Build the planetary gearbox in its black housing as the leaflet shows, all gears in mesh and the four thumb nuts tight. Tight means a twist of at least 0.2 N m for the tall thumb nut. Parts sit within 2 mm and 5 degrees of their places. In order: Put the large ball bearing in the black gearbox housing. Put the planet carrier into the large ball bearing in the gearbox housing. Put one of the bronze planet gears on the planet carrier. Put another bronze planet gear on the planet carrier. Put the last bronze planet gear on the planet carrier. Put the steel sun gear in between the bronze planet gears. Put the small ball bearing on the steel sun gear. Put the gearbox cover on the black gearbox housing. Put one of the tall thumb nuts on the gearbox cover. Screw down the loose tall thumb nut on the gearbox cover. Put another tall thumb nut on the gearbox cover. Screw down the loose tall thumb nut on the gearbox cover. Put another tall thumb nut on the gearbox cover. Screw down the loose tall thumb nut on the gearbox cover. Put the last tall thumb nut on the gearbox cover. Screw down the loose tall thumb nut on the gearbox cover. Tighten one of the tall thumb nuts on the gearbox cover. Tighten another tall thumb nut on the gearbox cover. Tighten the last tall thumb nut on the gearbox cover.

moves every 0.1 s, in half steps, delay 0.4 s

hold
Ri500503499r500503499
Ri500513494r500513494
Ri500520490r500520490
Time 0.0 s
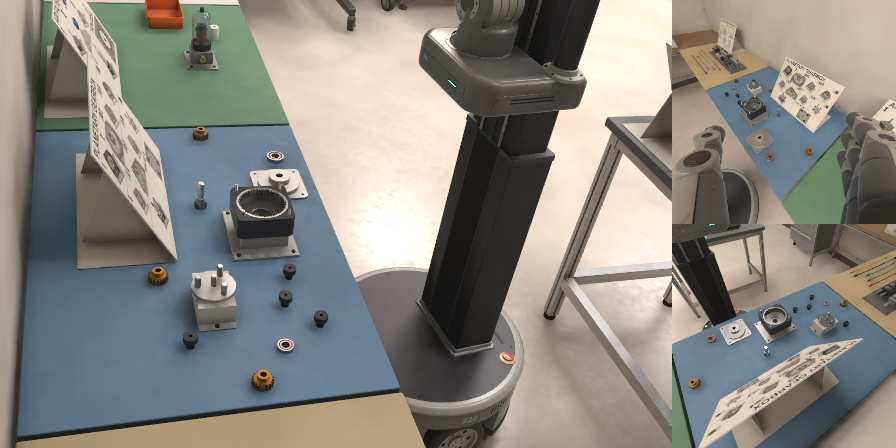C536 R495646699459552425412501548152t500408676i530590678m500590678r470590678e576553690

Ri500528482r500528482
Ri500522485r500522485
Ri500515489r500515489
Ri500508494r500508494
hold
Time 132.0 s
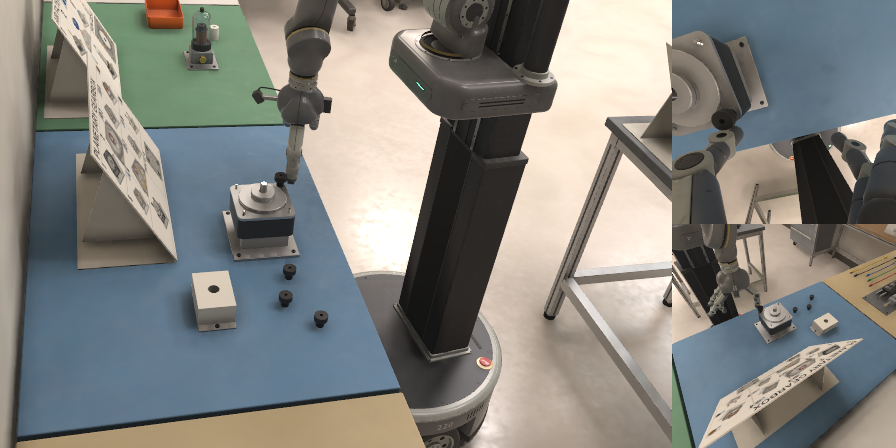C536 R503728618501600500507500600121t500431678i530625657m500576678r470625656e527563627

R476500508t500501500
R480500513t500504501
R487500518t500506502
R494500525t500507502
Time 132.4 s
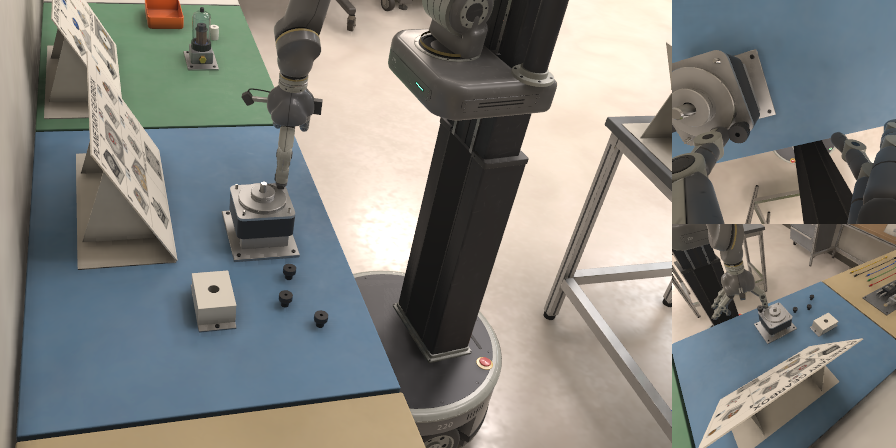C536 R497727615500600500506500600138t500414674i530625657m500576678r470625656e527564625

R503502527t500509503
R514502525t500512503
R525502521t500513503
R534504516t500514503
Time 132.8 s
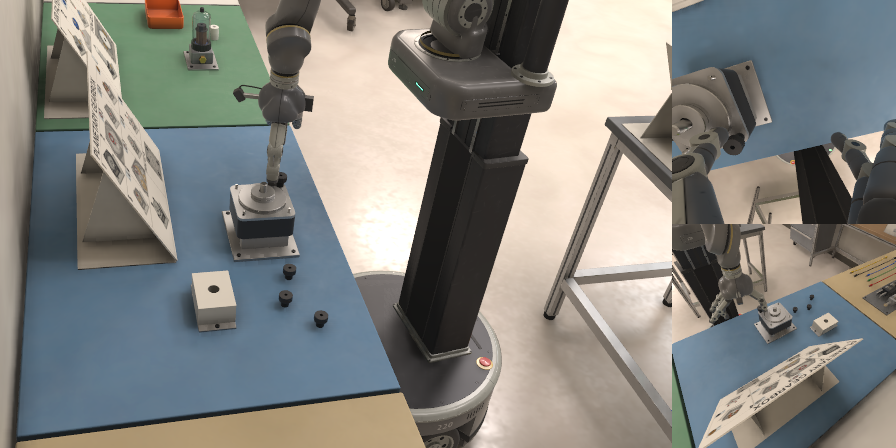C536 R493727618500600500508500600139t500413673i530625657m500576678r470625656e525565627

R539504507t500511502
R541504497
R533504487t500500501
R523502484t500496500
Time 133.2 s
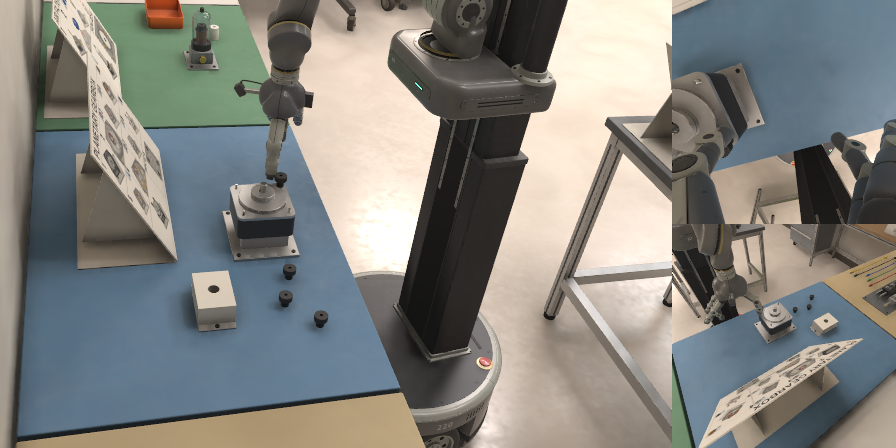C536 R493727623499600499511501599130t500422675i530625657m500576678r470625656e524564630

R515500486t500493499
Rt500491498
Rt500489498
Rt500487497
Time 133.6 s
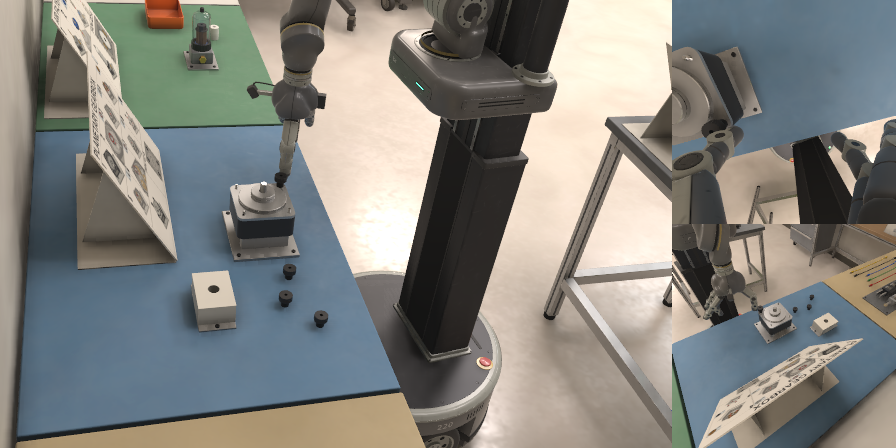C536 R500728623500600499509501600120t500432678i530625657m500576678r470625656e525563631

Rt500486497
R498498489t500486497
R499498480t500486497
R495496471t500485496
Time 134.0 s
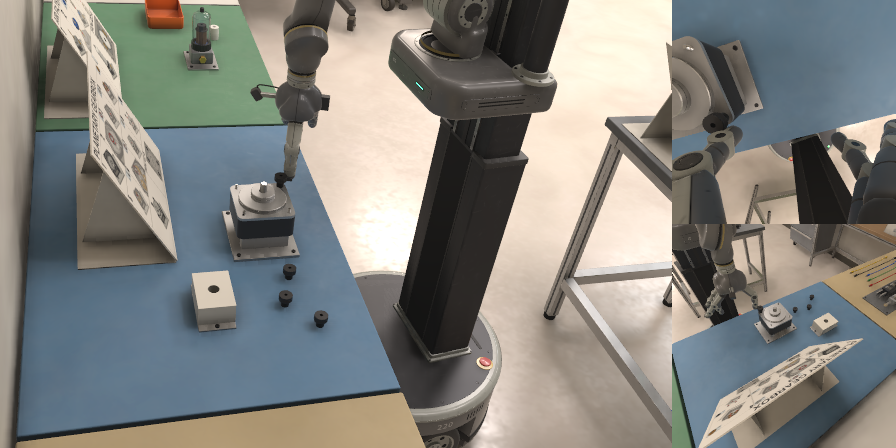C536 R502728622500600500508500600122t500431678i530625657m500576678r470625656e526563629

R485496467t500485496
R476494474t500487496
R473496483
R475498494t500498499
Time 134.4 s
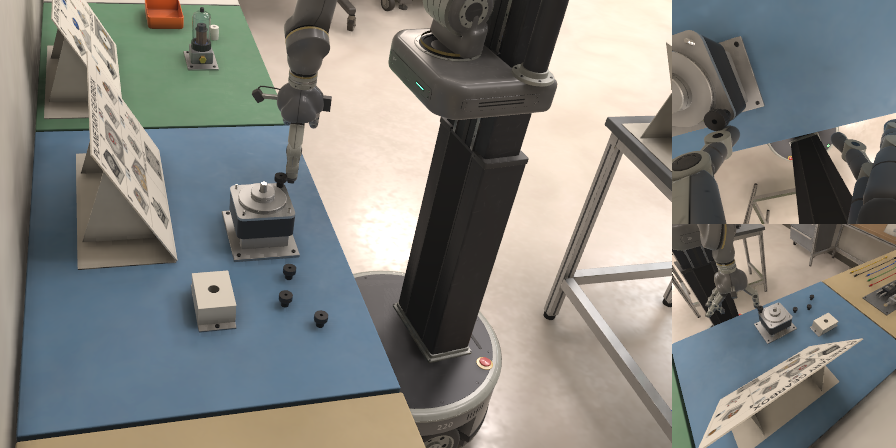C536 R503728620501600501507499600128t500424677i530625657m500576678r470625656e527563626

R476498498t500502500
R479498504t500505502
R480500511t500507503
R483502517t500508503
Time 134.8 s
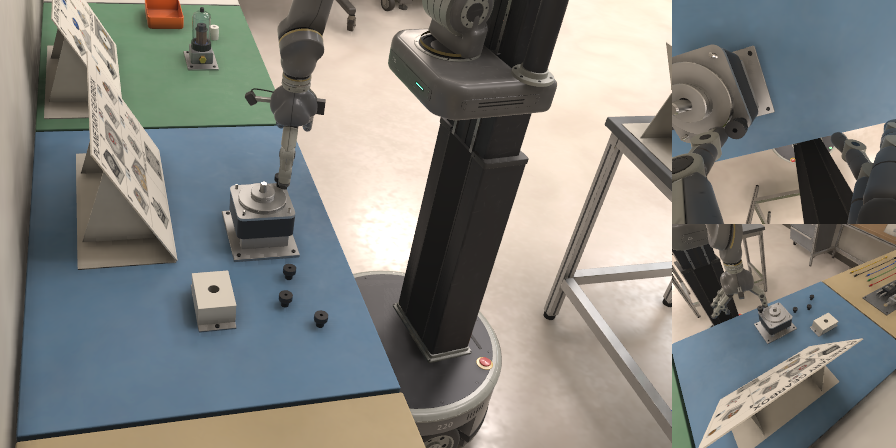C536 R498727616500600500507500600140t500412673i530625657m500576678r470625656e527564625

R490502523t500510503
R499502526t500511503
R510502526t500513503
R520502524t500514503
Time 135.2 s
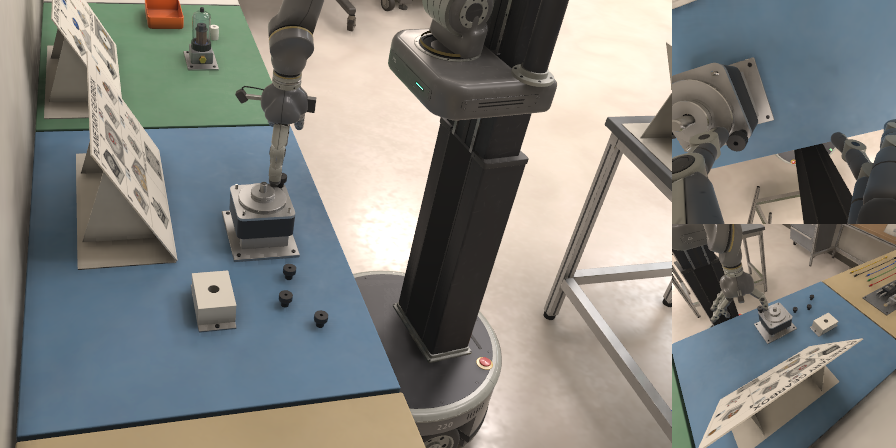C536 R493727617500600500508500600138t500414674i530625657m500576678r470625656e525565627

R529502517t500514503
R535502508
R537504498
R530504493t500499500
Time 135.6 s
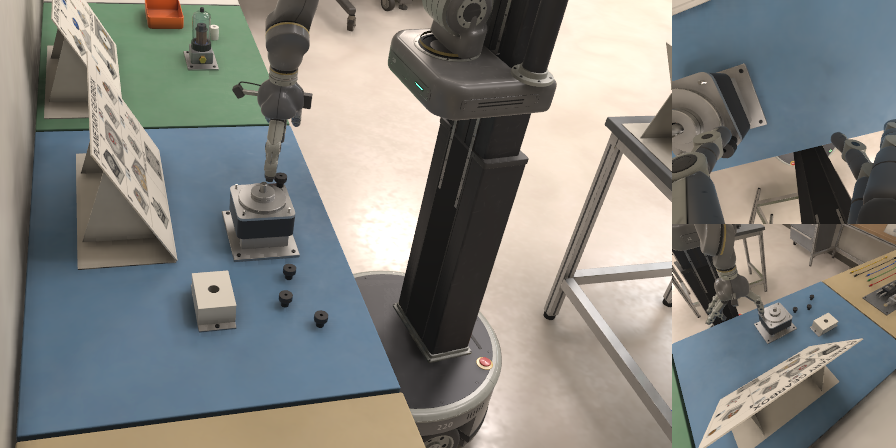C536 R492727622500600499510501600134t500419675i530625657m500576678r470625656e524564629

R522500488t500496499
R520500481t500493498
R513498474t500491498
R503498470t500488498
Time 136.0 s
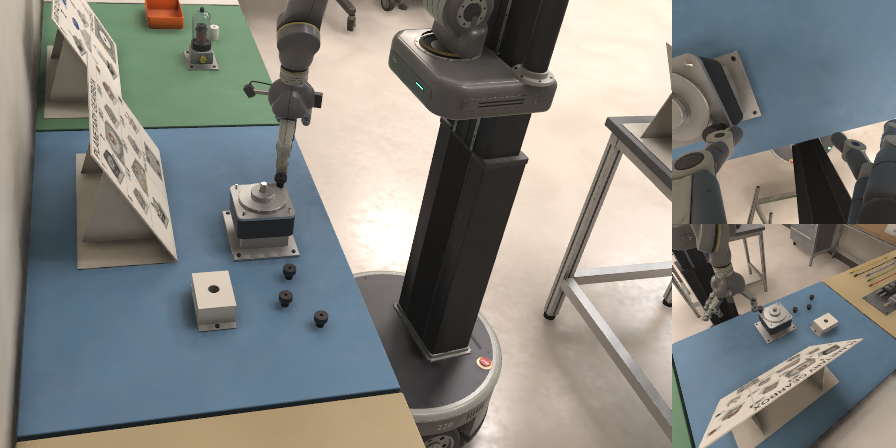C536 R498728623500600499509501600120t500432678i530625657m500576678r470625656e525564631

R491498470t500485497
R478496474t500483497
R469496480t500483496
R462496487t500486496
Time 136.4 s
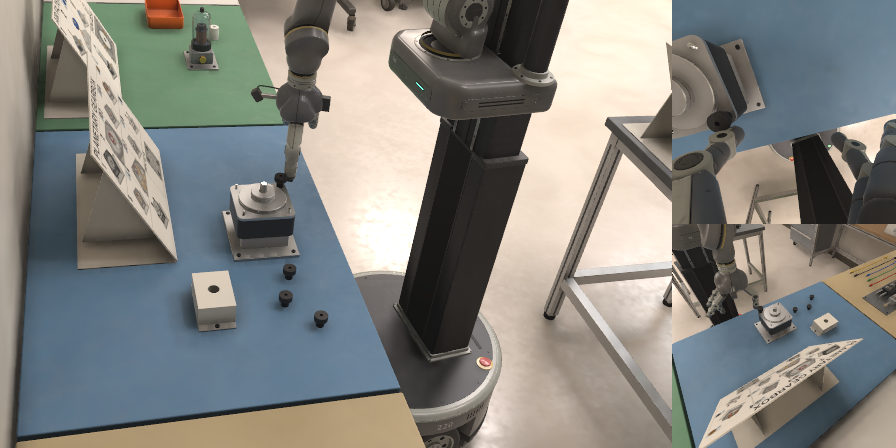C536 R502728620501600500508500600119t500434678i530625657m500576678r470625656e527563627

R466498498t500494498e490504510
R474498508t500499500
R480498511t500502501
R485500516t500505502
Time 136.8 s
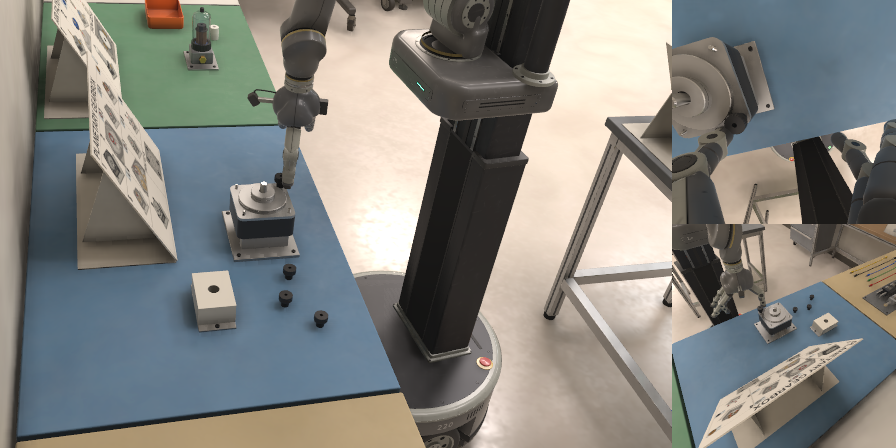C536 R499727615500600500505500600135t500417674i530625657m500576678r470625656e527564624

R488502520t500507502
R496502526t500509503
R508502526t500510503
R520502524t500513503
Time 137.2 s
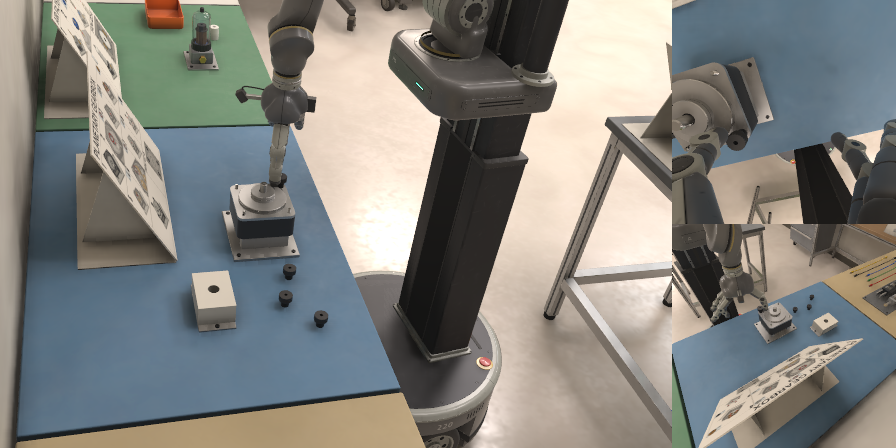C536 R493727617500600500507500600140t500412673i530625657m500576678r470625656e525564627

R529504519t500515504
R536506512t500516504
R542506503t500514503
R546506494t500511502
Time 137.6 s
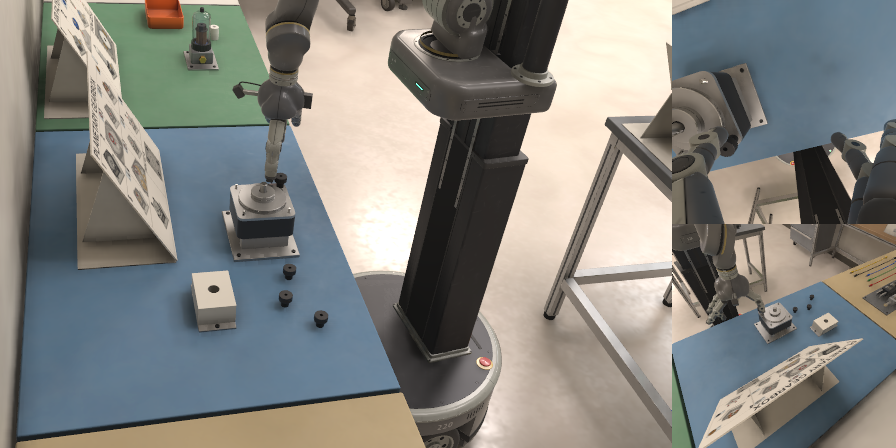C536 R492727622499600499510501600139t500413673i530625657m500576678r470625656e524564631

R553506489
R556506483t500509502
R555506475
R552508470t500504501
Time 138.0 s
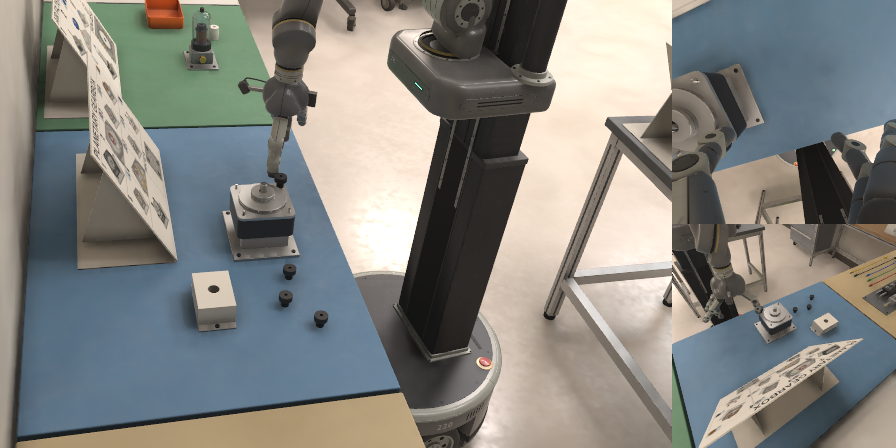C536 R494727623497600498515502599130t500422676i530625657m500576678r470625656e525563632

R546508467t500500499
R538508468t500494499
R531508471t500489498
R525508476t500482498
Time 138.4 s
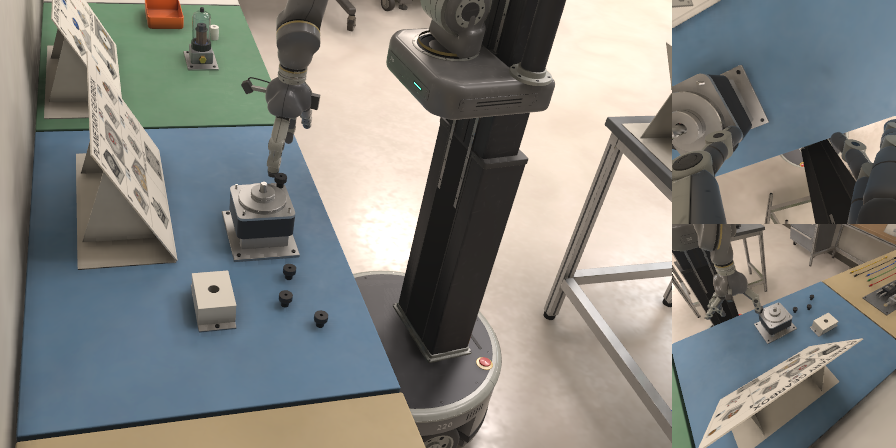C536 R495726621496600498520503598120t500432678i530625657m500576678r470625656e527562630

R518508481t500477497
R511508486t500472496
R503510492t500468495
R500510498t500465494
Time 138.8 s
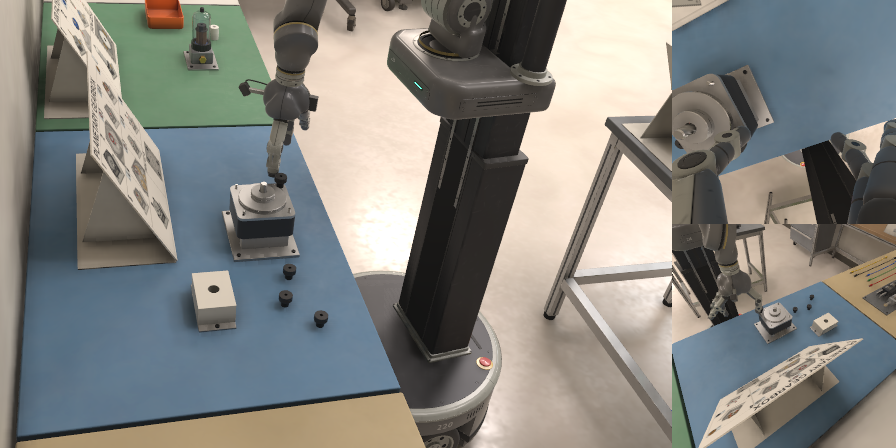C536 R494726618497600498517502598110t500443678i530625657m500576678r470625656e527563627

R501510504t500464492
R506508511t500469491
R510502522t500482493
R514500527t500493497
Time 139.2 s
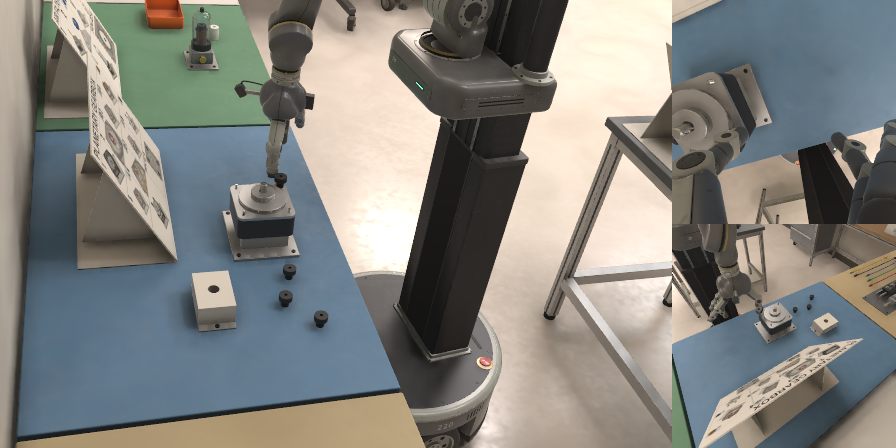C536 R493726619499600499512502599116t500436678i530625657m500576678r470625656e526564628

R520502526t500502501
R531504522t500510504
R544504518t500515506
R542506515t500520508
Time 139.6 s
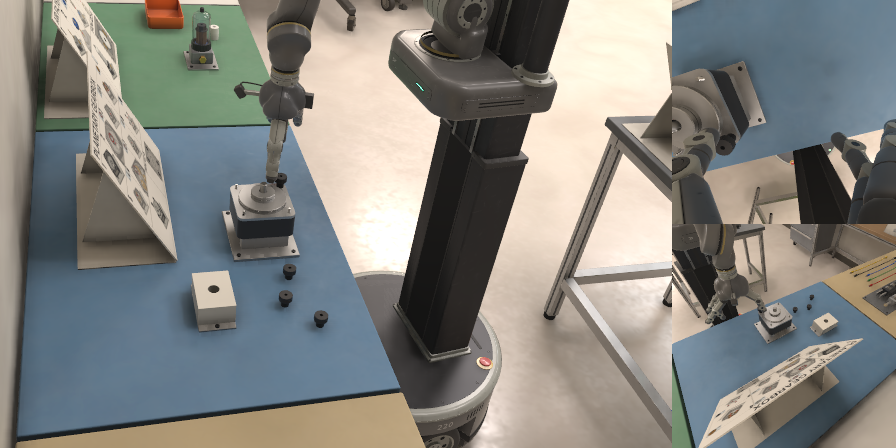C536 R493727622500600499509501600151t500401669i530625657m500576678r470625656e524564630

R523508506t500522508
R512508502t500525508
Rt500527508
Rt500530508
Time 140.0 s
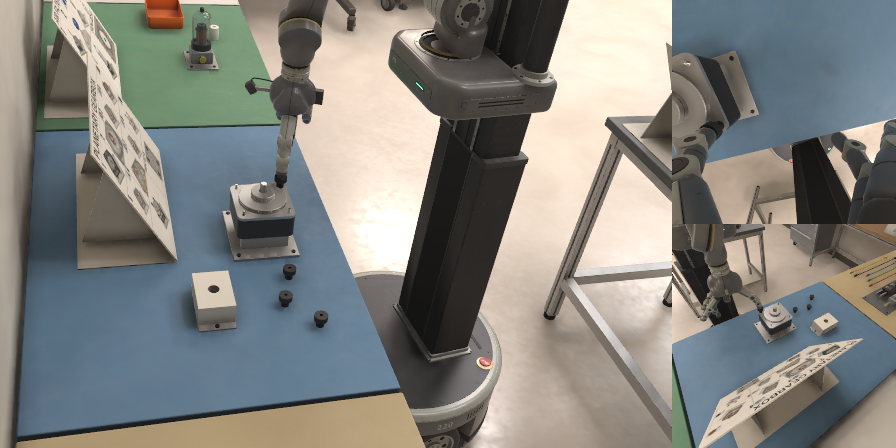C536 R500727626499600497509503600151t500401669i530625657m500576678r470625656e525562635

Rt500533507
Rt500534507
Rt500531506
Rt500530506
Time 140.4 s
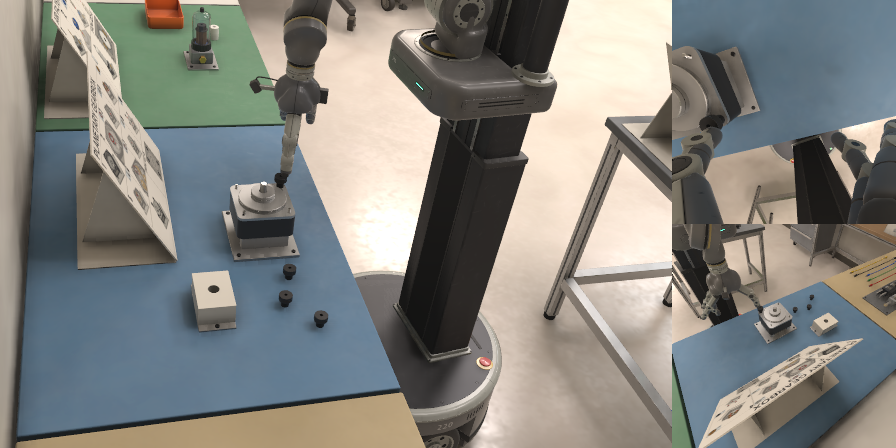C536 R500726626499600496509504600145t500408671i530625657m500576678r470625656e526562637

Rt500529505
Rt500529505
hold
R509508508t500529504
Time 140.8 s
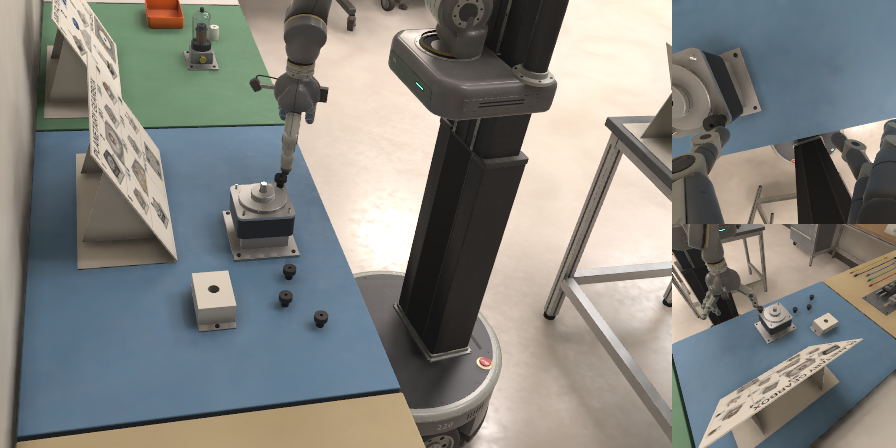C536 R500726625498600494508506599136t500416674i530625657m500576678r470625656e526561638

R513500508t500529504
R522502504515496496500t500513502
R531502495515496496500t500488499
R528512489511498498500t500481497
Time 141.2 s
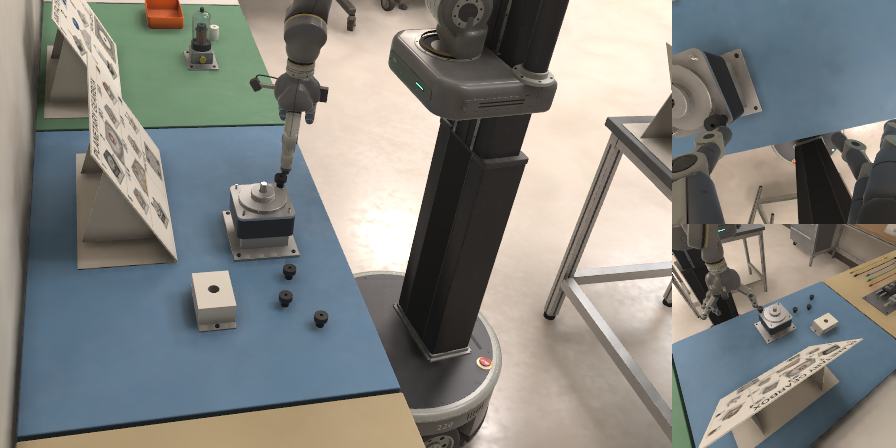C536 R500725625498600494508506599134t500419675i530625657m500576678r470625656e526561639

R515522484t500484497
R502520488
R493512491t500496499
R485506479
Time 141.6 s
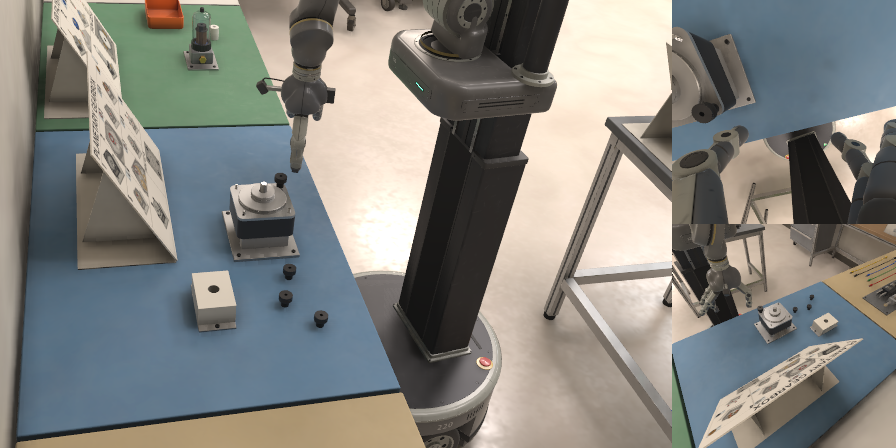C536 R506726626501600502507498600121t500431678i530625657m500576678r470625656e529561629

R479502468
R479500468
R484498477
R478498484t500498499
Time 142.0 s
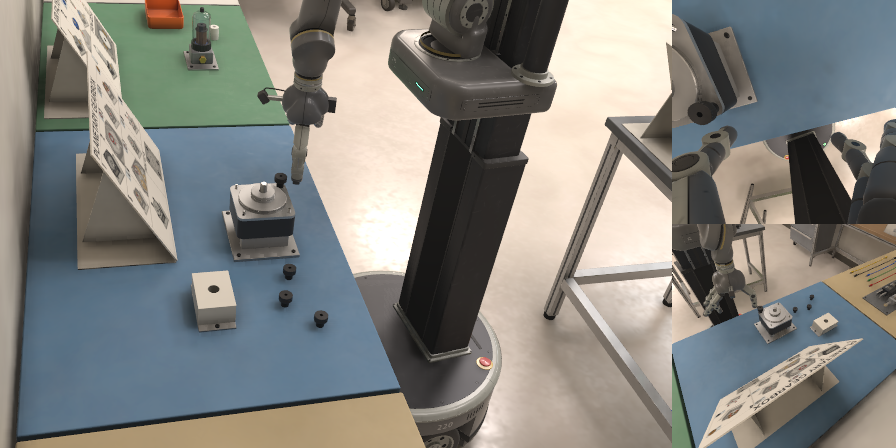C536 R505729623501600503507497600128t500424676i530625657m500576678r470625656e527564626

R471498489
R465498494t500497499
R463498504
R465498514500506502500
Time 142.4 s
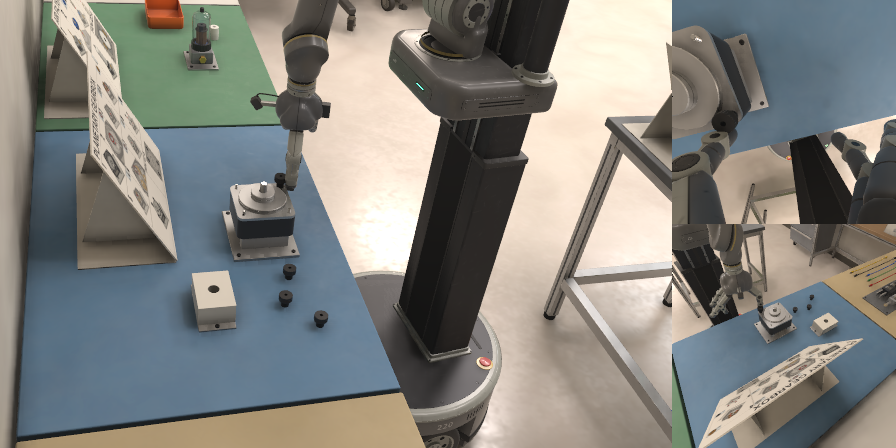C536 R502729617502600503505497600128t500424676i530625657m500576678r470625656e527565621

R460498519t500504501
R459498525t500507502e487500526
R462496532t500510503e487498530
R469496537t500515504e492496525
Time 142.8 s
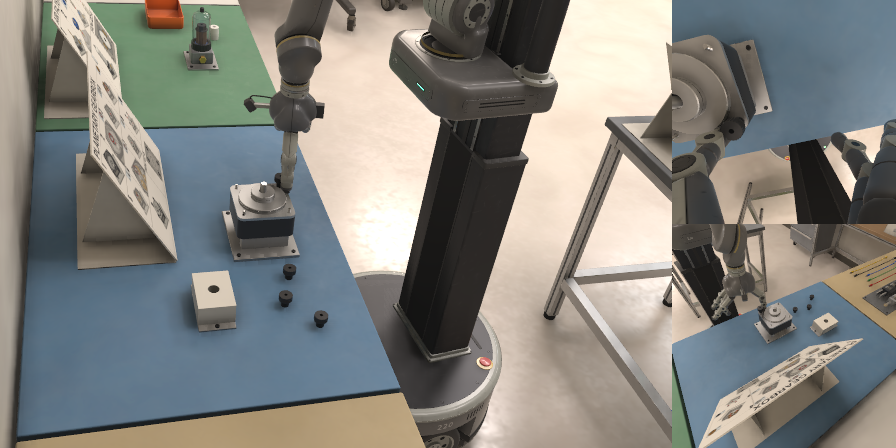C536 R499729616502600504501496600135t500417674i530625657m500576678r470625656e526566621

R477498539t500521506
R488498536t500528508
R496496534t500534509
R503498531t500540510
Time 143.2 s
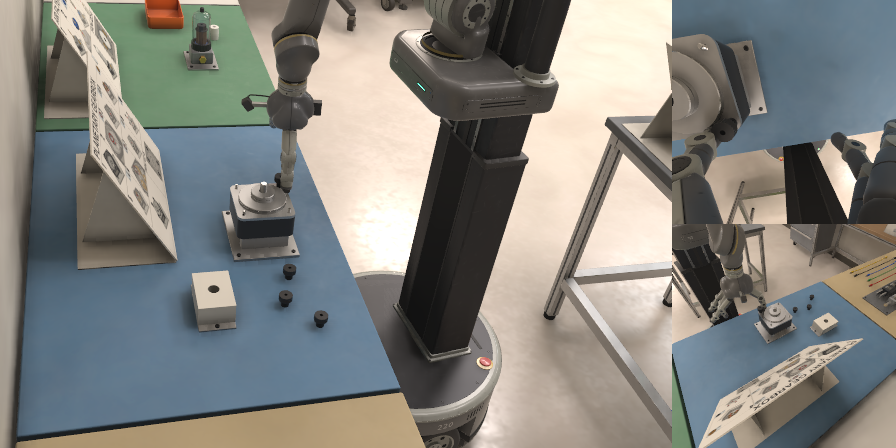C536 R498730619502600505496495600148t500404670i530625657m500576678r470625656e524566623

R504498523t500543510
R501498506t500535505
R517500487t500502501
R519498475t500486498
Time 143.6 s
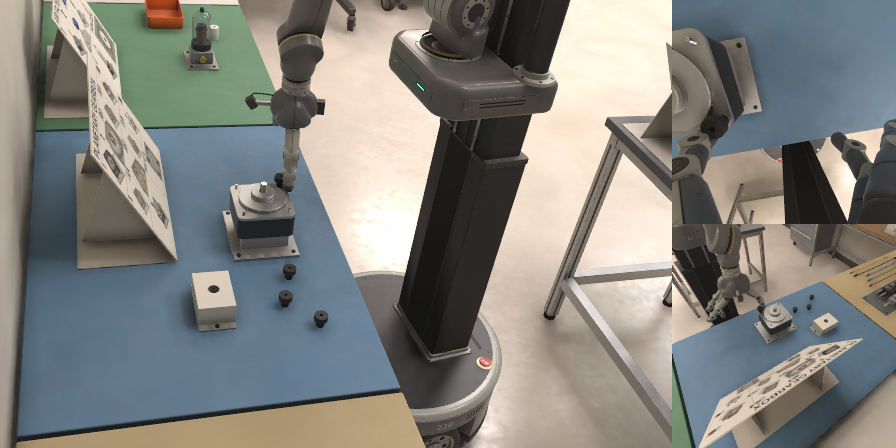C536 R500730621501600505497495600147t500405670i530625657m500576678r470625656e525566623

R509498473t500481497
R496500477t500486497
R487500480
R479498482t500492498
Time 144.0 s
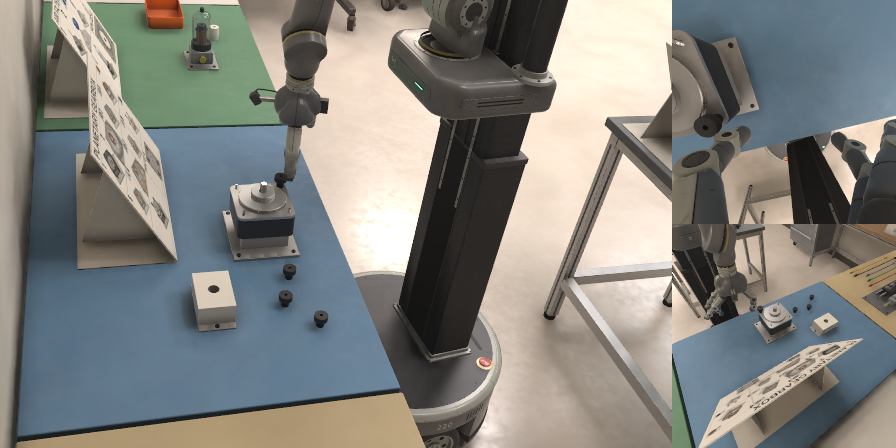C536 R502730622501600503506497600112t500440679i530625657m500576678r470625656e525565625

R471498489t500492498
R462498495t500490498
R456498498t500488498
R451498504t500487497
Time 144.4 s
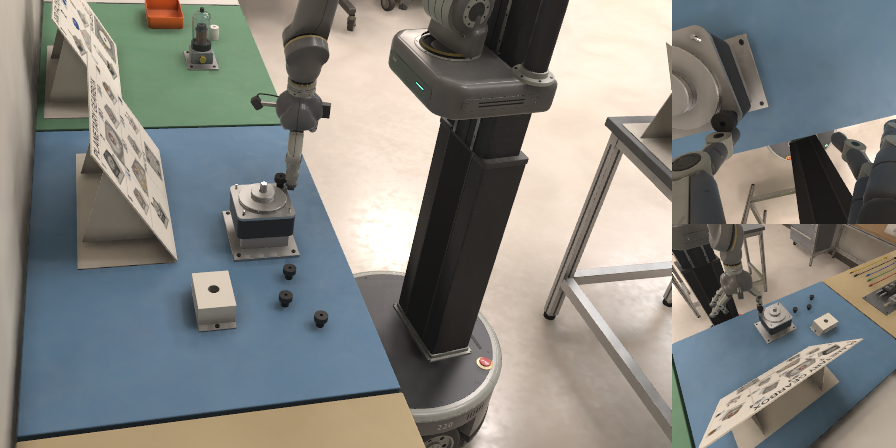C536 R503730617501600504505496600124t500428677i530625657m500576678r470625656e527565621

R446498509t500487497
R445498513t500488497
R446496519
R453496526
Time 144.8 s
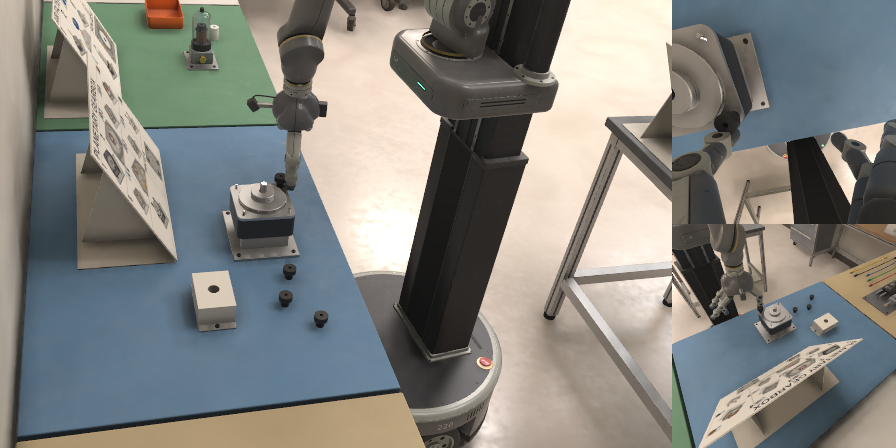C536 R501729617503600504500496600125t500427677i530625657m500576678r470625656e526566621

R464496532t500506502
R485498540t500518506
R503500543t500528510
R516500539t500536513
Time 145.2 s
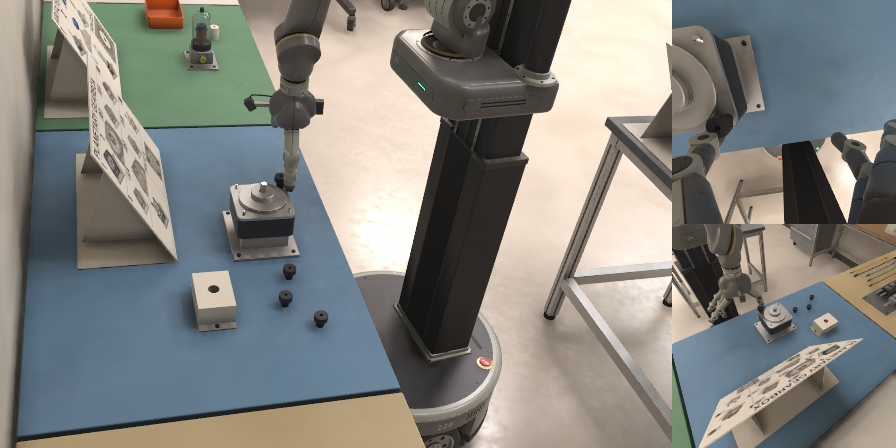C536 R499730620502600504495496600147t500405671i530625657m500576678r470625656e524566623

R526500537t500543515
R515502531t500547515
Rt500527506
Rt500501500
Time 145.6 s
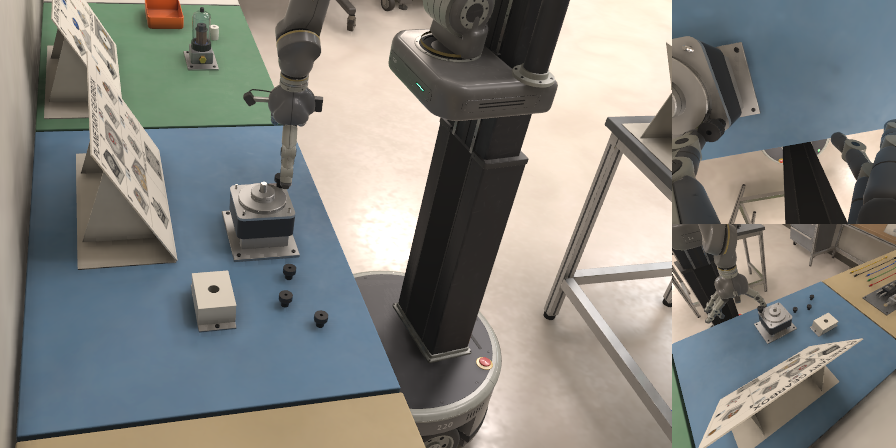C536 R499729623500600504499496600152t500390663i530625657m500576678r470625656e524565626

R503498496t500490498
R502494500t500490498m500496500
R500474500t500503498m500488500
R499452494500498500500t500512499m500488500
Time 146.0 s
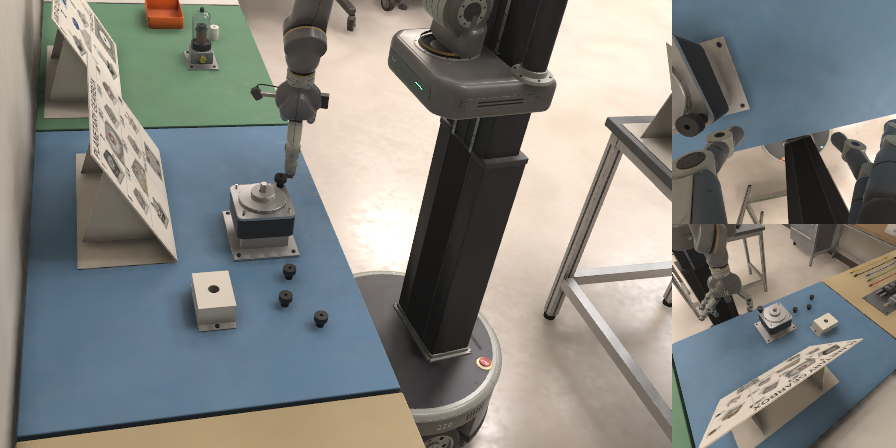C536 R502730628501600503506497600117t500435678i530625657m500576678r470625656e524564629

R493444472499486508500t500512500m500488500
R481448446497470518500t500508500m500488500
R473466412494454525500m500488500
R471484387493440529500t500504500m500488500
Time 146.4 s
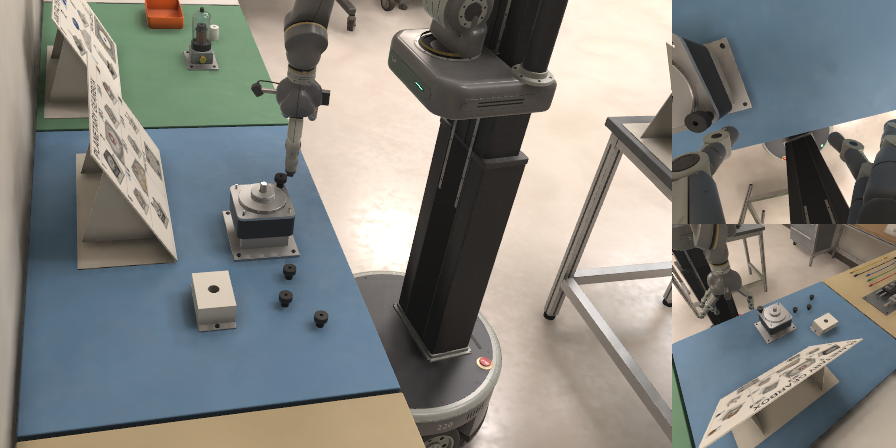C536 R502726627501600503506497600117t500428676i530625657m500569678r470625656e527562628

R477494376490434533500t500506500m500488500
R485500374488432532500t500508500m500488500
R498502382491434529500t500509500m500488500e509516449
R509506392494438525500t500509500m500488500e514518444
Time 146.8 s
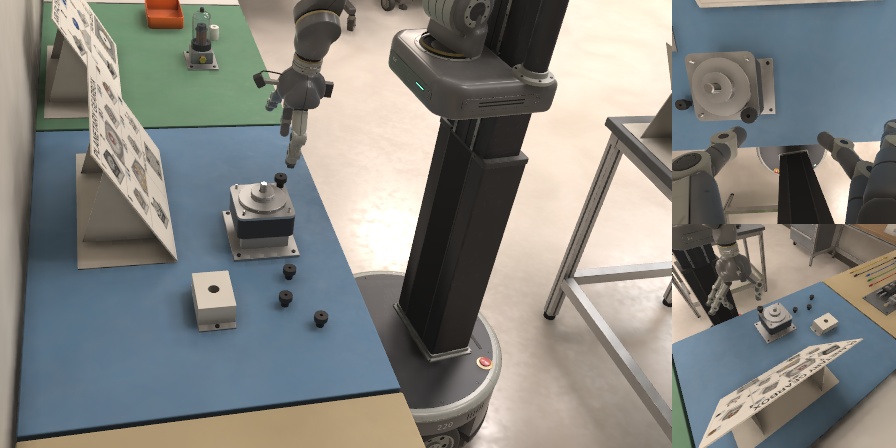C536 R497716612486599498479499598094t500437676i530625657m500555678r470625656e540556627

R517510401496442522500t500509500m500488500
R522514406499444520500t500511500m500489500
R530524400501442518500t500512500m500495500
R539534391505436517500t500512500m500496500
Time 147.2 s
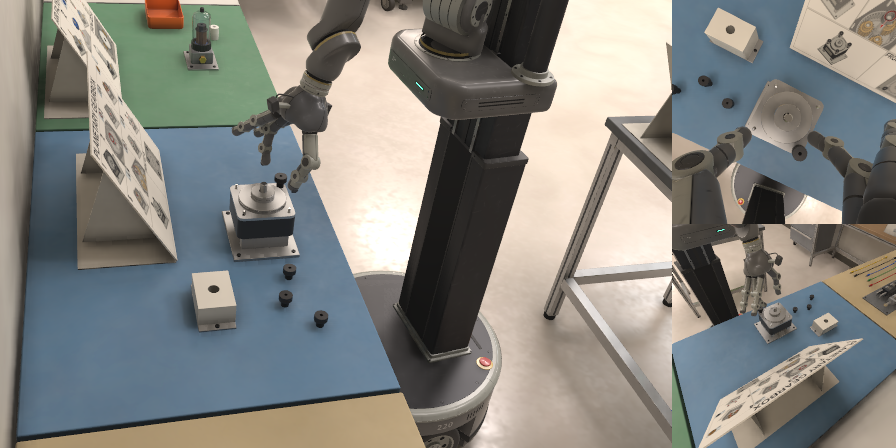C536 R495716585470593480435495575072t500445676i530625657m500541678r470625656e543557616

R546538386509434516500t500512500
R548542389514434515500t500501500e523544427
R549544391523436508500t500506498i500498502m500490497r500497503e515544438
R549544391532438504500t500504500i500500499m500499500r500499500
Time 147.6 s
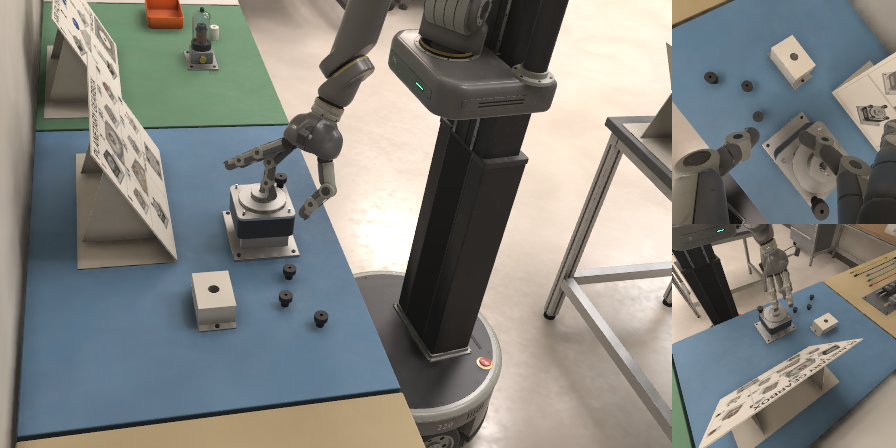C536 R501720563469589467410483540050t500457676i530625657m500530678r470625656e546563604

R541542402536448500500t500505500m500501501
R535538417541458499500t500504500i500501499
R528538434536466500500t500504499i500502498m500495499r500502498
R522544457524478500500t500502500m500501500r500503497e495558457
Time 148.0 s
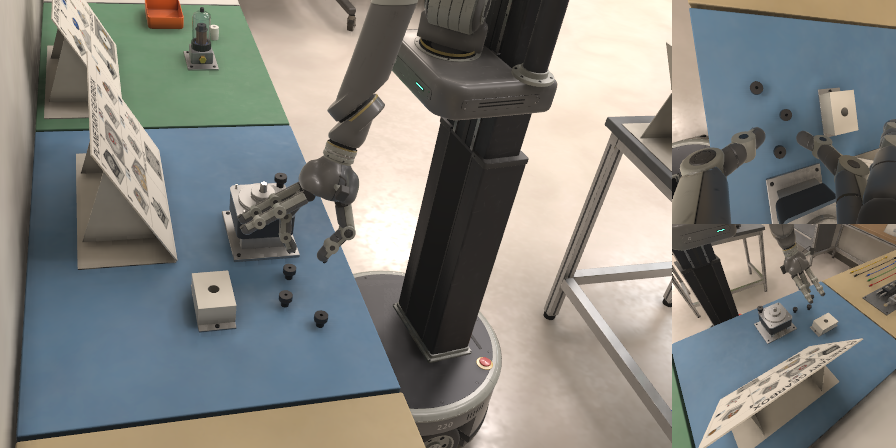C536 R512730538479592467404474488038t500464676i530624657m500525677r470624657e550572588

R514540478514490500500i500504496m500502500r500503497
R505518493506496501500
R500502500r500506495
Ri500503497
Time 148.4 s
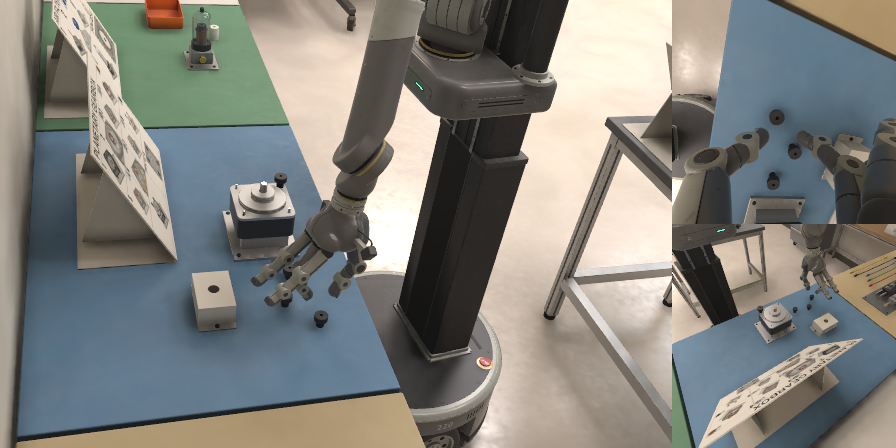C536 R519739522486598488414482453033t500468675i530621660m500525678r470619662e544584580

hold
hold
R500512502i500503497
R499524504498500500500
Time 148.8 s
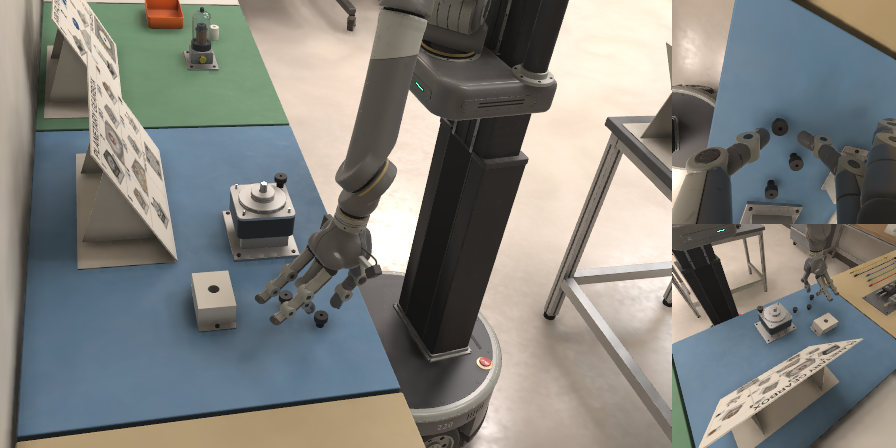C536 R520743520486599492415484450036t500469676i530621660m500528678r470620661e545590575

R499526504i500503497
R500524502i500503497
R500522500i500506494
R500520500i500507494
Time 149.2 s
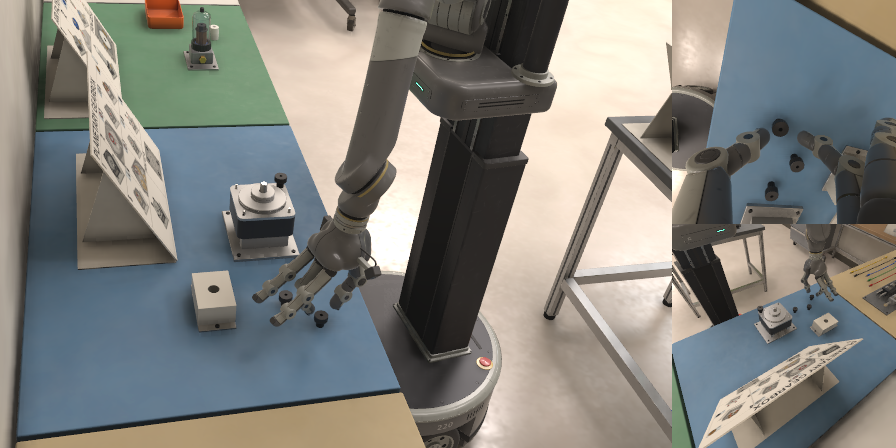C536 R520745520486599492415484450036t500469676i530619662m500528678r470624657e545592574

hold
R500502502i500503497
Ri500503497
hold
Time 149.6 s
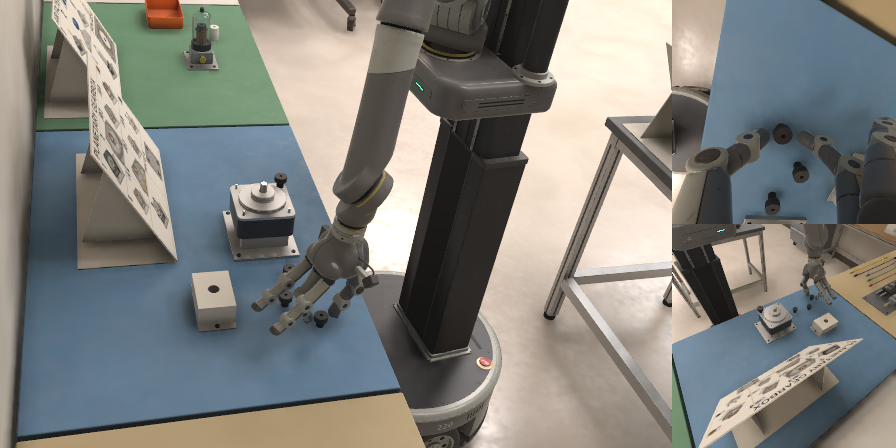C536 R520750521486599491415484450036t500469676i530618663m500528678r470624657e545595572

Ri500503497
Ri500505496
hold
R502500498
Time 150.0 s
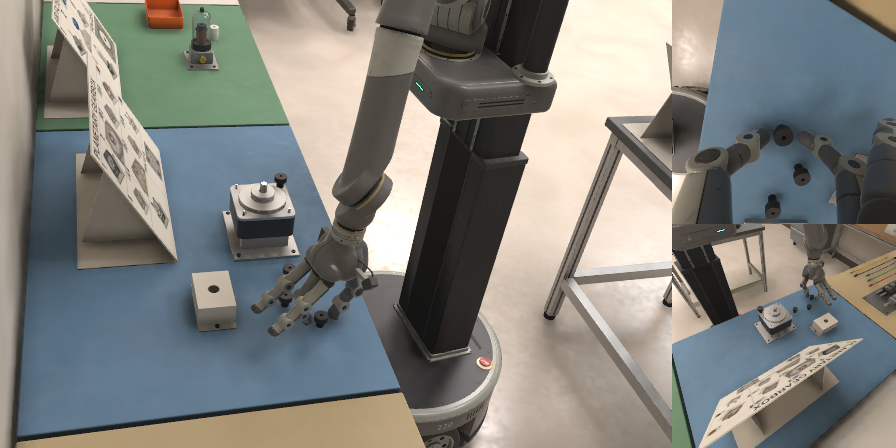C536 R520751521486599491415483450036t500469676i530621661m500528678r470624657e545596572

hold
R502500500
hold
hold
hold
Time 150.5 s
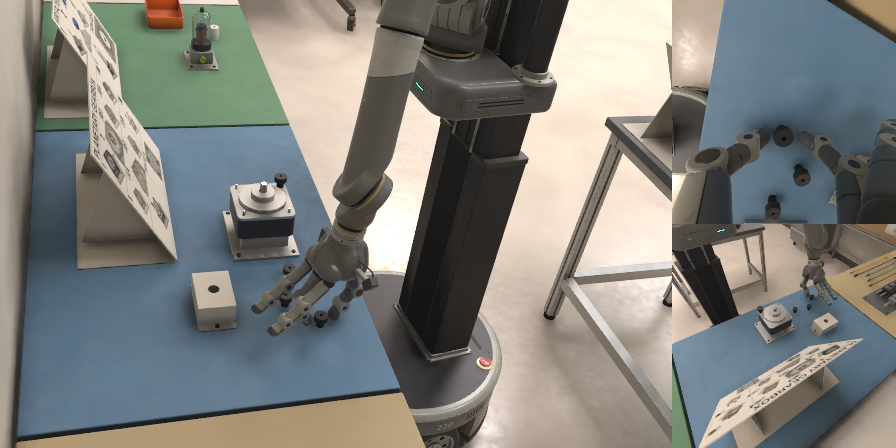C536 R520751520486599491415483450036t500469676i530623659m500528678r470624657e545596571

Rt500508500i500505496m500494501r500503497
hold
Ri500503497m500494501
Rt500504500i500501499m500493501r500503497
Rt500503500m500493500
Rt500505500i500499501m500493501
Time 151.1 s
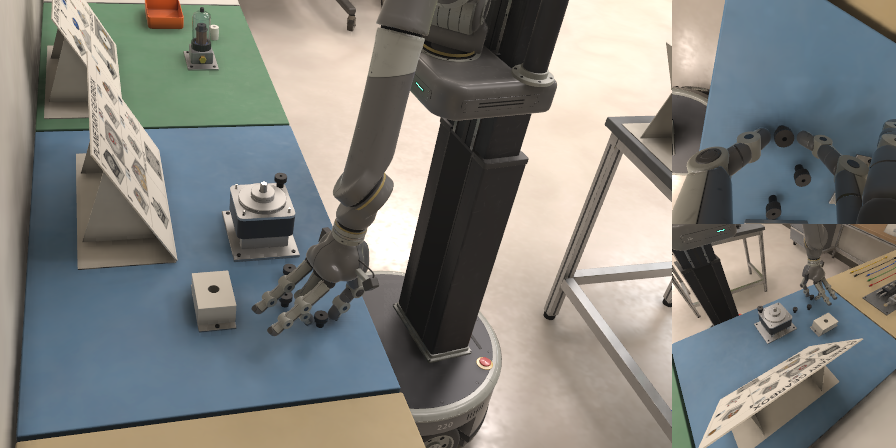C536 R520751521486599491415483450031t500472676i530625657m500526679r470625657e545596571

Rt500506499m500491499
Rt500508499
Rt500508498
Rt500509497
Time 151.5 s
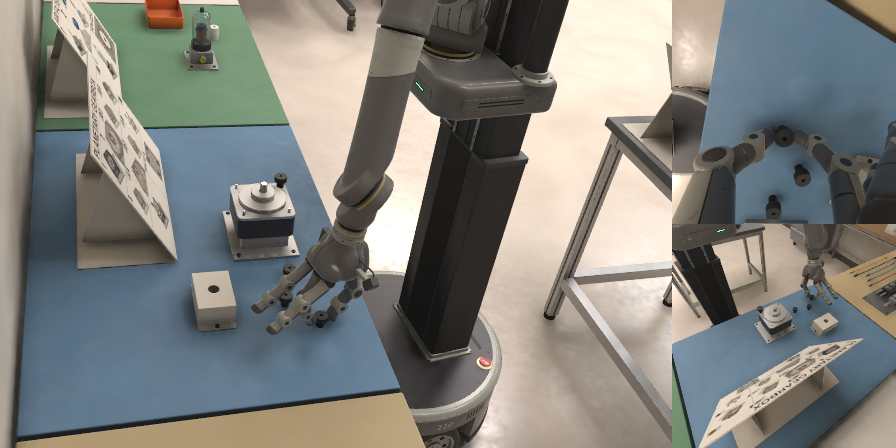C536 R520751521486599491415483450023t500476676i530627655m500522681r470626656e545596571

Rt500509496
hold
R500496500
R497476504
